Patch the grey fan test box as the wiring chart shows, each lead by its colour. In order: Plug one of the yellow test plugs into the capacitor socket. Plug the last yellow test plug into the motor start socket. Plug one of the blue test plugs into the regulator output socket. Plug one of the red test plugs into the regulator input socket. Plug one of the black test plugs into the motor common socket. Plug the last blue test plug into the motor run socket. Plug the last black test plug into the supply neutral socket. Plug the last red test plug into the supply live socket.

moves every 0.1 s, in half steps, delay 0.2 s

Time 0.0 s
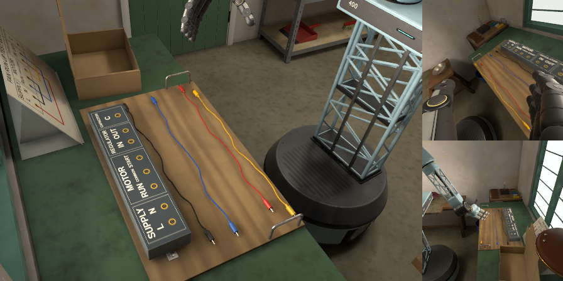C546 R514631493508557418407534515152t500408676i530590678m500590678r470590678e577499560

hold
Ri500503499r500503499
Ri500513494r500513494
Ri500520490r500520490
Ri500528483r500528483
Ri500522485r500522485
Ri500512491r500512491
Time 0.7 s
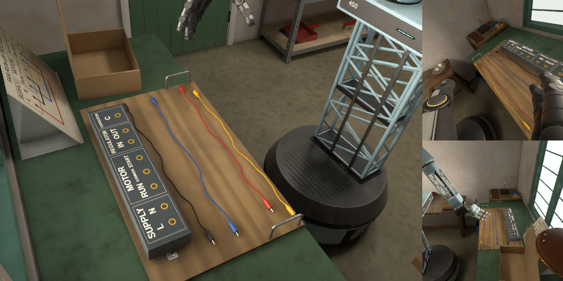C546 R514631493508557418407534515152t500408676i530606671m500590678r470606671e577499560

Ri500506495r500506495
Ri500503497r500503497
hold
R499502502503498502500t500504500m500497500
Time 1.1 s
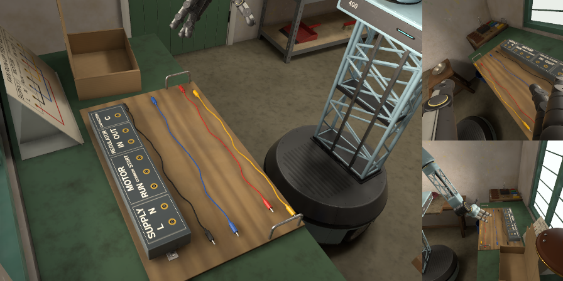C546 R514631493508557418407534515152t500407676i530623659m500590678r470623659e577499560

R495506504510494506500t500507500m500493500
R490516508521486511500t500510500m500490500
R487530513533480516500t500510499m500490499
R483546520540476520500t500510499m500490499
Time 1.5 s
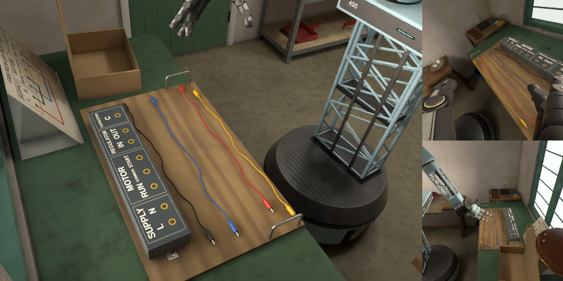C546 R513633495510563423405529512145t500414676i530621660m500583679r470621660e577498557

R479560522543474522500t500508500m500490500
R477576526545472523500t500507500m500490500
R478588524545472523500t500506500m500489500
R477596526546472524500t500507500m500489500
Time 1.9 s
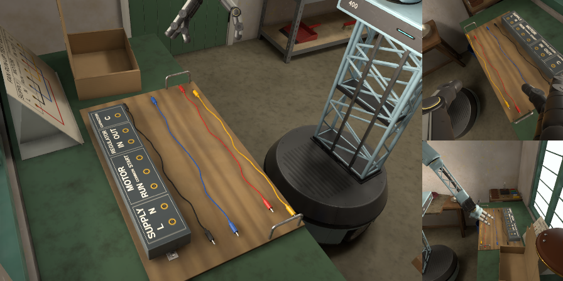C546 R509644499511582443401515502124t500424676i530621660m500572678r470621660e576498550

R477602526546472524500t500507500m500489500
R479600522545474523500t500508499m500489500
R483594520543476522500t500508500m500488500
R487588518540476523500t500509499m500488497
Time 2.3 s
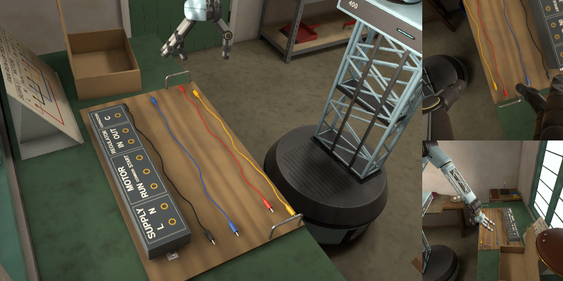C546 R504665505505596473401501484104t500431676i530621660m500558678r470621660e569504536

R489582514538478521500t500509500m500488492e484544396
R492576514537480520500t500509500m500489487e490548395
R494566510535480519500t500509500m500490485e498552386
R496560507533480518500t500509500m500490490e508556373
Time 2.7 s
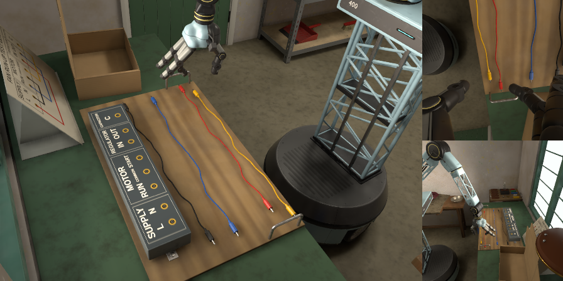C546 R501683509493600499406493467078t500441676i530621660m500542673r470621660e564513517

R496548502528484515500t500510495m500490495e515554377
R499536502521488511500t500511490m500490499
R499520502514492508500t500511486m500495500
Rt500510486m500495500
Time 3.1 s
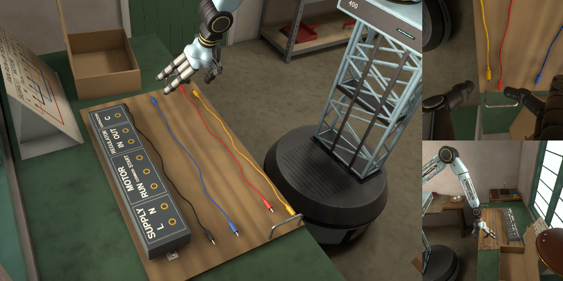C546 R500695511482597518412492454054t500452674i530621660m500530660r470621660e564524495

Rt500510491m500496500
Rt500508496
Rt500507499
Rt500506500
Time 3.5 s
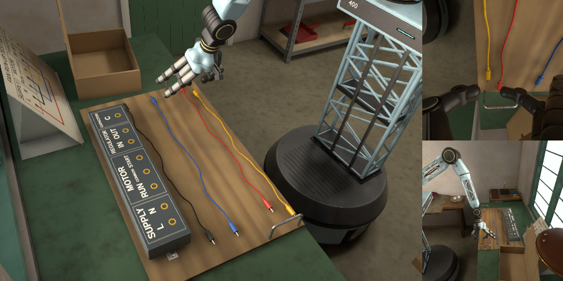C546 R499697511478595521413491451034t500466658i530621660m500523660r470621660e566528487

Rt500506501
R502506501t500501500m500498499
R504516498t500503499i500501499m500494498r500502499
R507528497t500501500i500504497m500499500r500504497
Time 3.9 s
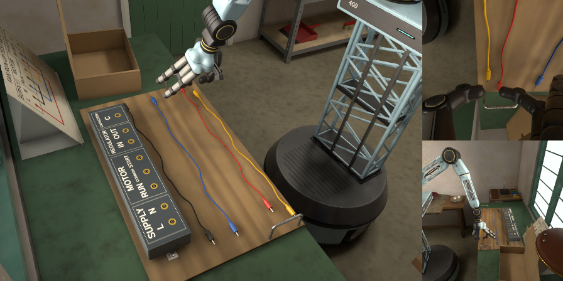C546 R500697511478595521413491451026t500473658i530621660m500522660r470621660e566528486

R509540496t500501500m500499500r500503497
R508546498t500502500m500503501
R506540499t500502500r500501499
R503528499r500504497
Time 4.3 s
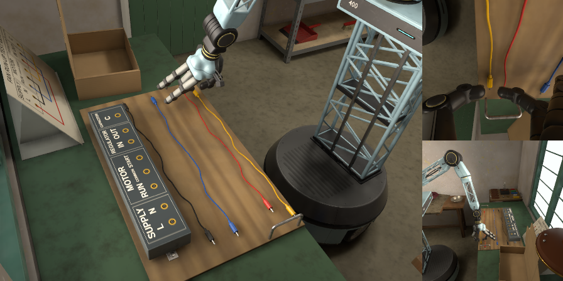C546 R501705511479595521413491451022t500474658i530624658m500520659r470622659e563535484

R501518498
R500510500r500502498
R500506500
R500504500
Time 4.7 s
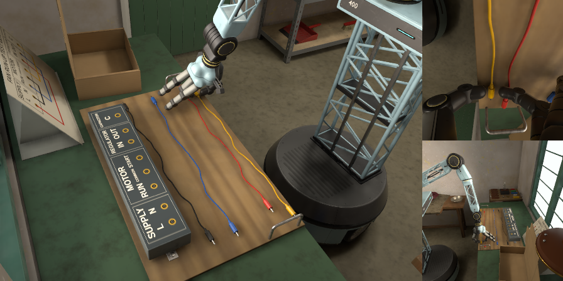C546 R502710511479595521413491451022t500476657i530625657m500521660r470625657e562538482

Rt500500501
hold
Rt500502501m500497500
Rt500504501m500495500
Rt500504501
Rt500504501m500495500
Rt500503501m500495500
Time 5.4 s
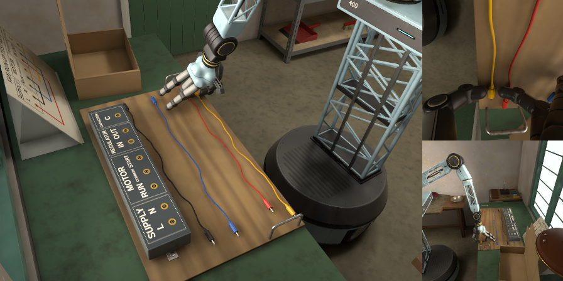C546 R502710511479595521413491451018t500478657i530625657m500519660r470625657e561538483

Rt500503501m500495500
Rt500503500m500495500
Rt500503500m500499500
Rt500499500i500499501m500498499r500499501
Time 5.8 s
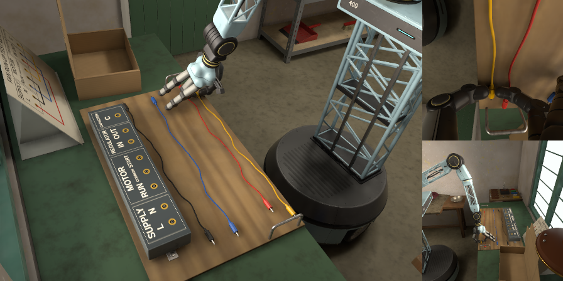C546 R502710511479595521413491451009t500481657i530625657m500513660r470625657e561538483

Rt500501499i500495504m500495497r500495504
Rt500502499i500493506m500493496r500493506
Rt500501500i500492506m500496498r500493506
Rt500502499i500492506m500496498r500492506
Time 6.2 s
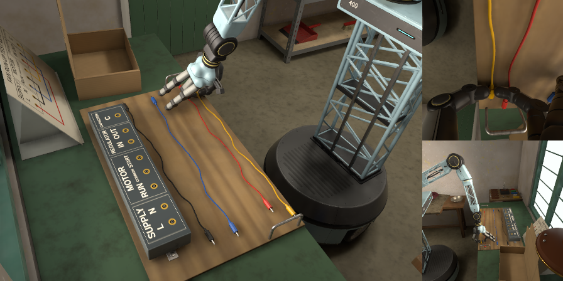C546 R502710511479595521413491451007t500482657i530623658m500512660r470624658e561538483

Ri500492506r500492506
Ri500493505
Rt500502500i500493505r500494504
hold
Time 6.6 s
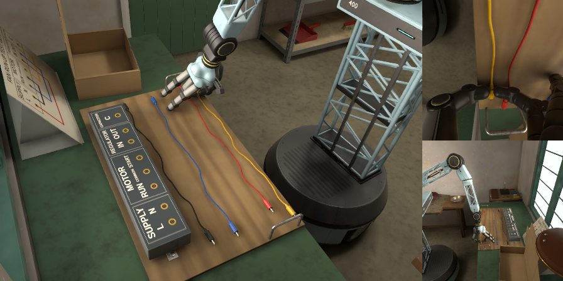C546 R501710511478595521413491451006t500482657i530615664m500512660r470614665e561538483

R502500501i500496503r500499500
R502494501t500503499i500499500m500495498r500503498
R502484501i500501499r500506496
R500474500i500503498
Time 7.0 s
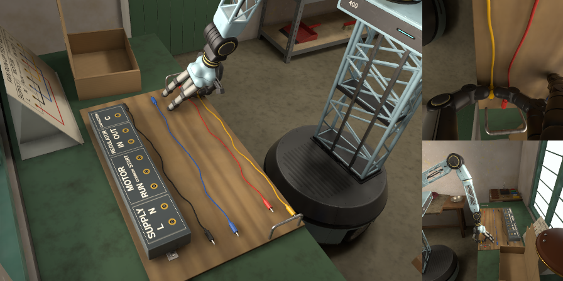C546 R501710510478595521413490451006t500482657i530613666m500511659r470609669e562538483

R498470499499502502500t500504499i500502499m500494498
R497474498493508503500t500504498i500498501m500494497r500498501
R496478495486516508500t500505498i500495503m500493497r500495503
R491474488476526516500t500506497i500494504m500492496r500493504
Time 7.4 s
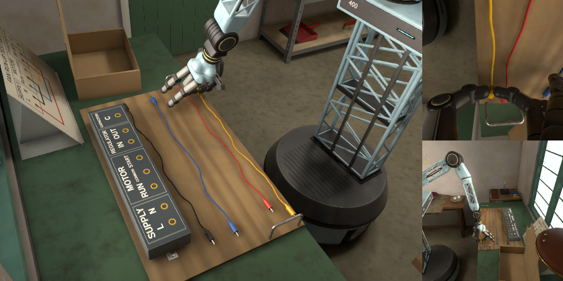C546 R501705510478595521413490452006t500482658i530615665m500511660r470614665e563534484

R488468478469534523500i500493504m500491495r500493504
R483466471465536526500t500507497i500493504m500490495r500494504
R477468465463538526500t500507496i500495503m500489494
R471468459463538526500t500508496m500488494
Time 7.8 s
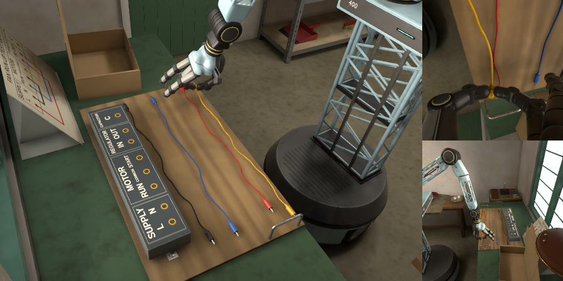C546 R499699507470595510408474471005t500483658i530608669m500511660r470607669e563527492

R468466452463538526500i500500501m500487493
R465466443463538526500t500509495i500501499m500486492r500501499
R461468441464536527500i500502499r500502499
R459470437463536529500m500485491
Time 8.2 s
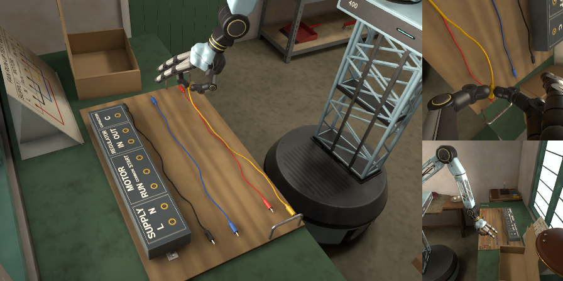C546 R493692498453588497412454507005t500483658i530604672m500511661r470604672e562521502

R457472433463538529500t500510494m500484491r500502499
R455474432464538527500t500511494m500484490
R454474429464536527500
R453476428463536529500t500512493i500499500m500482489r500499501
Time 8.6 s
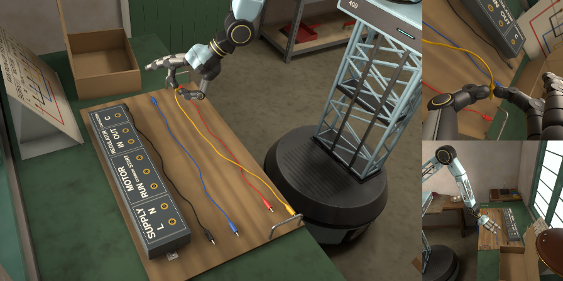C546 R484685485435576491429445544005t500483658i530606671m500511661r470606671e561522504

R453478428463538529500
R454482429464538527500i500498501m500481488r500497501
R455484432464538527500
R455486437463538529500t500513492i500497502m500480487r500498501
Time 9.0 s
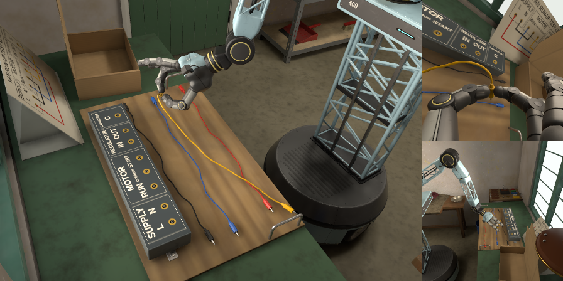C546 R472679468418557495461451578005t500483658i530605671m500511661r470606671e558532497

R457488440465538530500m500479486r500498501
R459492444466538528500t500514491i500497502m500478486
R462496448466536528500t500515491i500497501m500477485r500497502
R464502456466536528500
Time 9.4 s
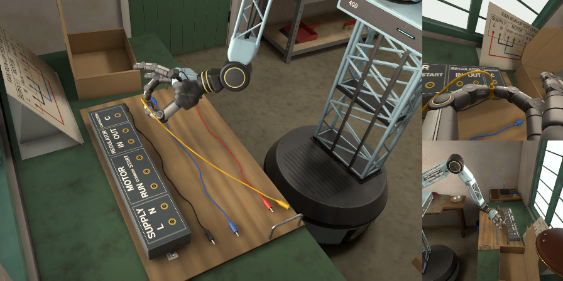C546 R463675457410542505490468594005t500483658i530603672m500511661r470603672e555541491

R468504464470532526500t500516490i500498501m500476483r500497501
R476504474477522519500
R483504485486514510500t500517489i500498501m500474482r500497501
R492502495494506506500i500497501r500498501
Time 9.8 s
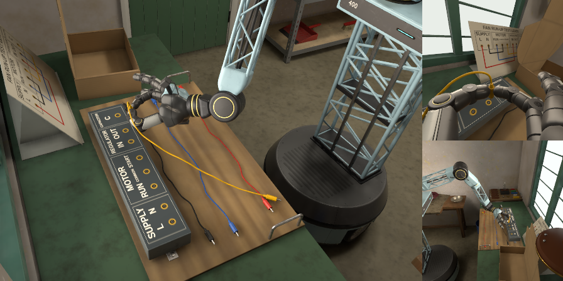C546 R455675447407527523522495597005t500483658i530600674m500511661r470599674e553559481

Rt500515491i500496502m500476485r500496502
Rt500512493i500494503m500481488r500494503
Rt500509495m500486492
Ri500497501r500498501
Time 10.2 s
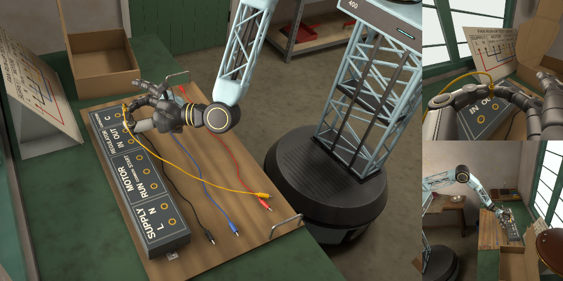C546 R453676446407525526527500596005t500483659i530597675m500511661r470596675e552561481

Ri500500499
R500500504
R492502516i500502499r500502499
R481506535500498500500
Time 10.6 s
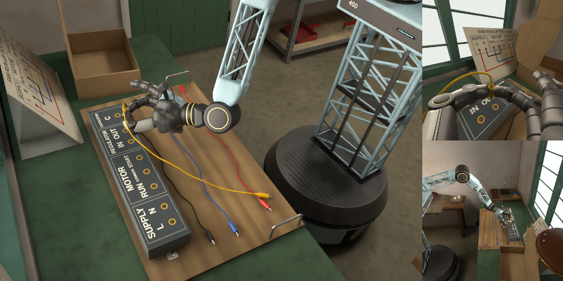C546 R453676446407525526527500596005t500483659i530592677m500511661r470592677e552561481

R468510560500496500500
R459516574500494500500
R460522572t500510495m500485491
R468524560
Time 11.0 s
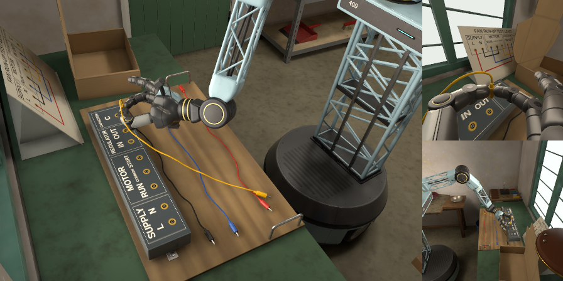C546 R449677453406525525525500597005t500483659i530594676m500511661r470594676e550561484

R480520540500498500500
R487514525
hold
R499502502
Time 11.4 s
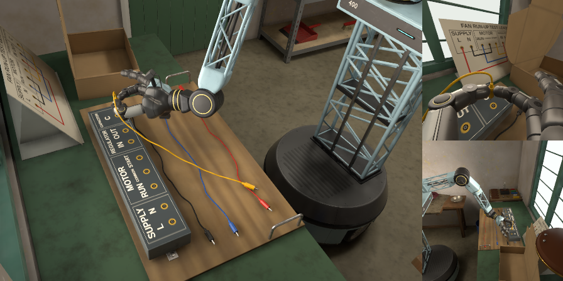C546 R442682466406525522523500597005t500483659i530594676m500511661r470594676e546564491

hold
hold
hold
hold
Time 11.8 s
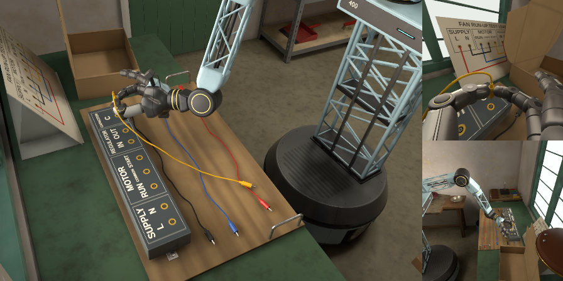C546 R442682467406525522523500597005t500483659i530594676m500511661r470594676e546564491

hold
hold
hold
hold
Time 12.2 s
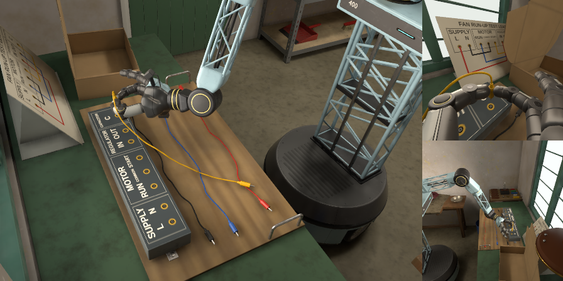C546 R442682467406525522523500597005t500483659i530594676m500511661r470594676e546564491

hold
R502504501
R502510501
R502518501498500499500
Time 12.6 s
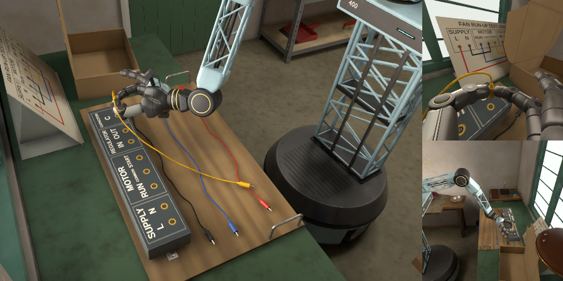C546 R442682467406525522523500597005t500483659i530594676m500511661r470594676e546564491

R501522498
R501520498
R502516501
R502512501
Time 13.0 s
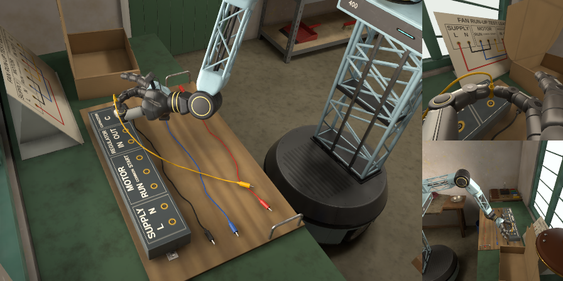C546 R442686467406525522523501597005t500483659i530594676m500511661r470594676e545567491

R500506500
R497506501
R494508501
R497510501
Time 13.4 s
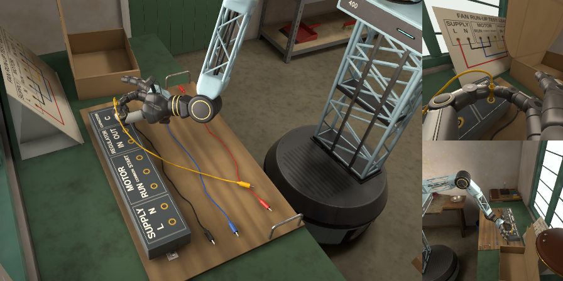C546 R442689467406525522523500597005t500483659i530594676m500511661r470594676e545569491

R500508500
Rt500510494i500501500m500484490
Rt500512493m500482489
Rt500513492m500479487
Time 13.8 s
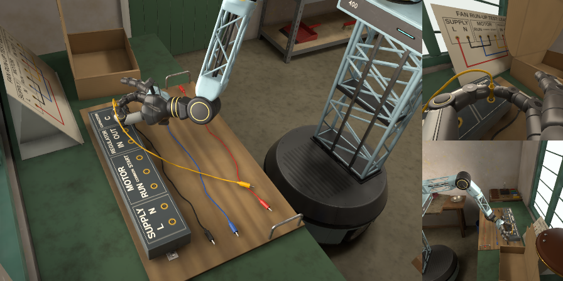C546 R441690467406525522523501597005t500483659i530594676m500511661r470594676e544571491

Rt500515491m500477485
R503504499t500517489m500474481
R503506499t500518488m500472480
R503510499
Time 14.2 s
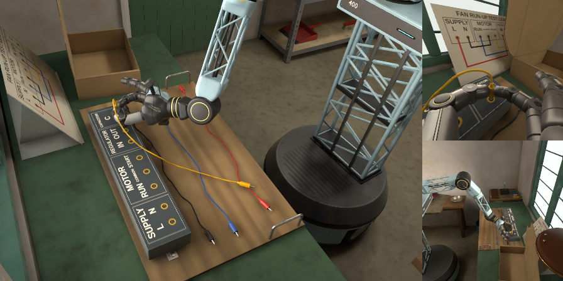C546 R441690467406525522523501597005t500483659i530595676m500511661r470594676e544571491

R503514499
R503516499
R503514499
R503516499
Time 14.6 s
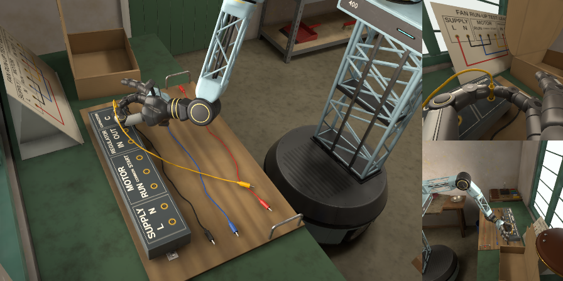C546 R442691467406525522523501597005t500483659i530595676m500511662r470594676e544572491

R503518499
R503520499
hold
hold
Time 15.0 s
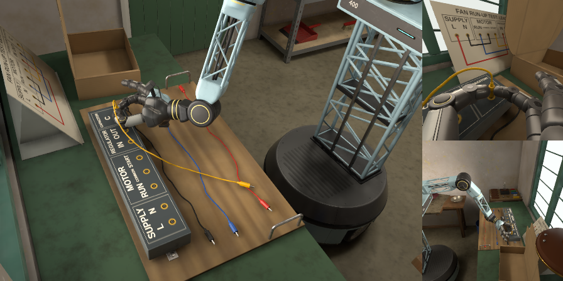C546 R442692467406525522523501597005t500483659i530595676m500511662r470594676e544573490

hold
R501502498
R501498498
hold
Rt500516489i500499501m500474482
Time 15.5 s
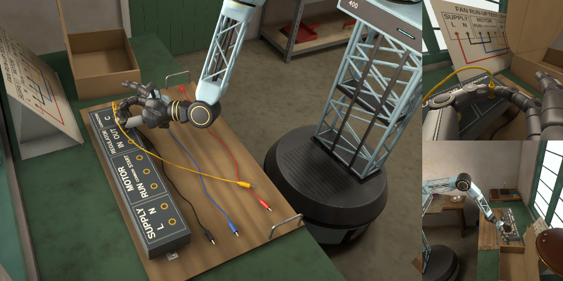C546 R442693467406525522523501597005t500483659i530595676m500511662r470594676e544574490

Rt500515490i500498501m500476484r500499500
Ri500499500m500476483
Rt500512492m500480487r500501500
Rt500504497i500501500m500493496r500501500
Rt500499500m500500501
Rm500501500
Rt500498500m500501500
Rm500502499
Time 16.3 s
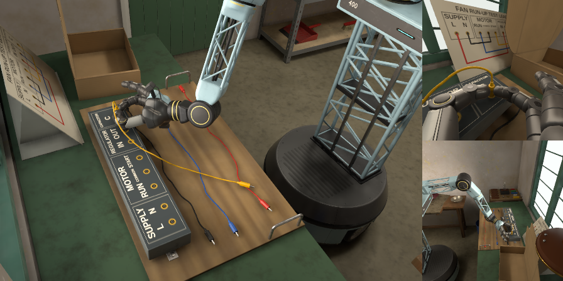C546 R442693467406525522523500597005t500483659i530595676m500511662r470594676e544574490

Rt500496500m500503499
Rt500494500i500510495m500508499r500510495
Rt500492499i500517491m500509499r500519490
Rt500495499i500517490r500523486
Rt500498499i500514490r500516489
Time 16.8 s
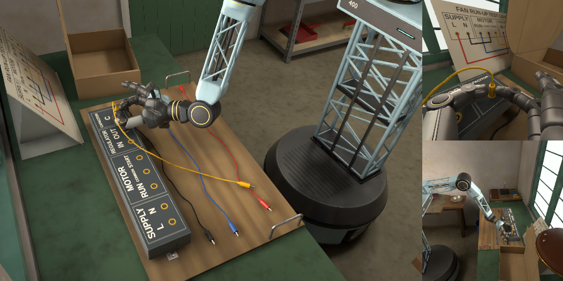C546 R442693467406525522523501597013t500480659i530597676m500515661r470596676e544573490

Rt500501500i500511492m500501500r500511491
R502498501t500501500i500511491r500507494
R504492500i500508493r500505496
R508482498r500503497
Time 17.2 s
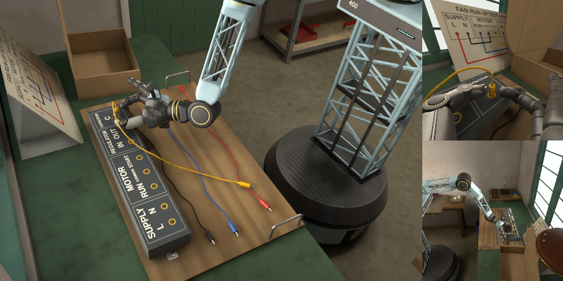C546 R442693467406525522523501597024t500475658i530616664m500522660r470619662e544573490

R517470496499498497500i500505496
R525462494496494495500r500501499
R529460492490482489500
R533468492486472482500
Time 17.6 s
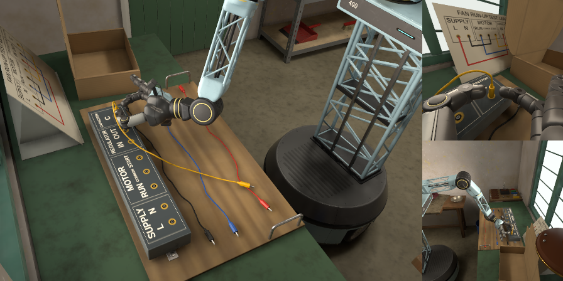C546 R444690467406526522522501597023t500476658i530620661m500522660r470624658e545569491

R540474489479464473500
R549482481476462466500
R562488472473464460500
R574494461472470454500
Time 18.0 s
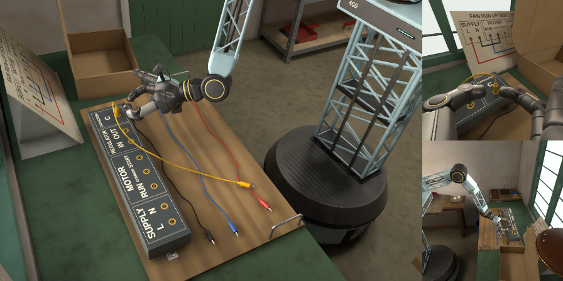C546 R451683464408538501505509599023t500476658i530623658m500522660r470625657e546552501

R588496453474478451500
R599500443478484449500
R603504437483490447500
R603506437488496448500
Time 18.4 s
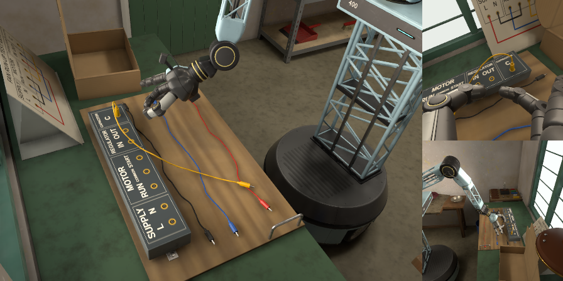C546 R470681454428564472491531595023t500476658i530623658m500522660r470625657e548534520

R596508440493500451500
R587510443499502457500
R574512449503504462500
R560510460503504469500
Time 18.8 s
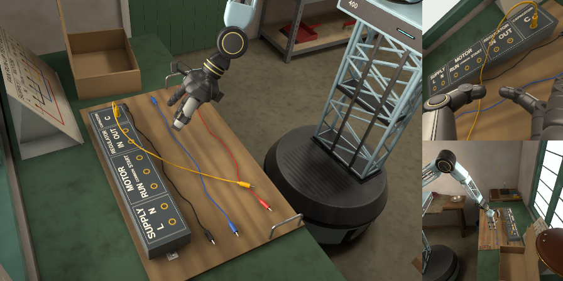C546 R489683442451580465500540592023t500476658i530623658m500522660r470625657e552528517

R549508467504502474500
R544508471506502475500
R544508466508502476500e560496399
R548510464508504476500e559504405
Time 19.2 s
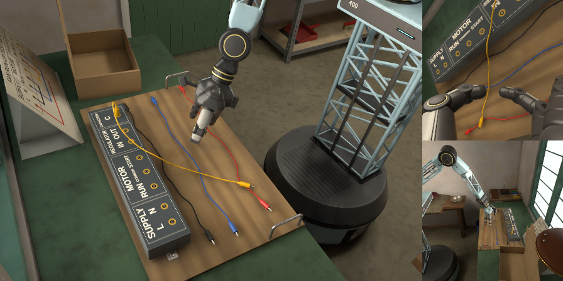C546 R503686434470590467512537592023t500476658i530623658m500522660r470625657e562524499

R549512467511504474500e551512414
R551514463512504472500e540518428
R555518461513502471500e528528435
R565526456518502464500e529546424
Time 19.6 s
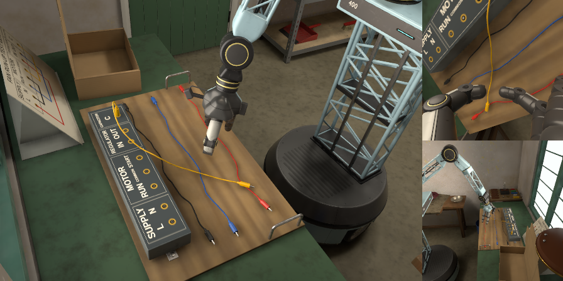C546 R514688427487595473520530593023t500476658i530623658m500522660r470625657e573524481

R568532451524502458500e526566417
R562538454527498460500e515582422
R545538465526496466500
R527530479518496476500
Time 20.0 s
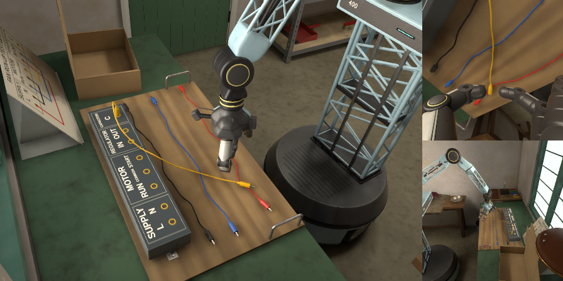C546 R528693418511598485528511595023t500476658i530623658m500522660r470625657e579533465

R516522489511498486500
R507510497504498493500
hold
hold
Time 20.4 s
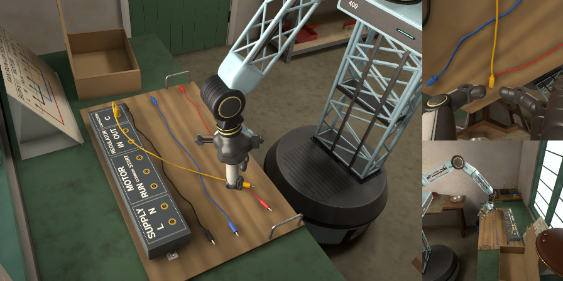C546 R535699413529596500526492596023t500476658i530623658m500522660r470625657e580547456

R500500500
R501502498t500502500m500497500
R504510500500504500500t500501500i500501499m500498499
R511518502500506500500t500504498i500499501m500493497r500496503
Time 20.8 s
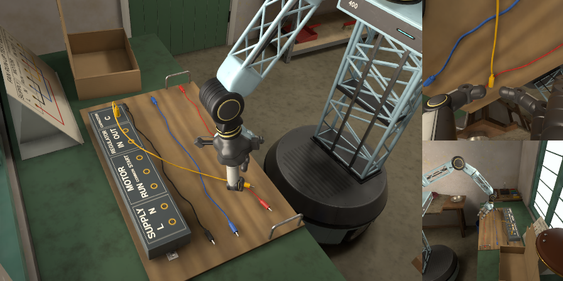C546 R536700413530595500525492596023t500476658i530623658m500522660r470625657e579548456

R513526501500506500500t500501500i500501498m500498500r500500501
R513528498500506500500t500501499i500502498m500498499
R507526500t500504498i500499501m500493497r500496503
R501520503500502500500t500501501i500504497m500501501r500501499
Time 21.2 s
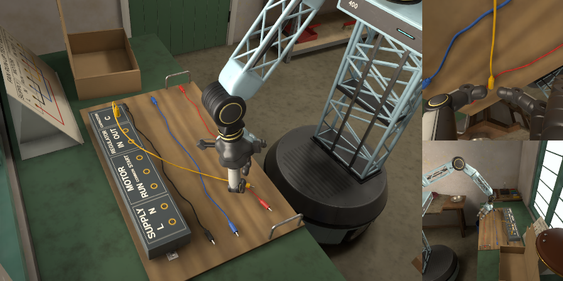C546 R537703413530595499529491595016t500478657i530622659m500517659r470622659e579550455

R493512503t500501500i500503497m500498500r500501500
R491508504t500499501i500504497m500504502r500503497
R492506502t500500501i500504497
R496506502i500503497r500501499
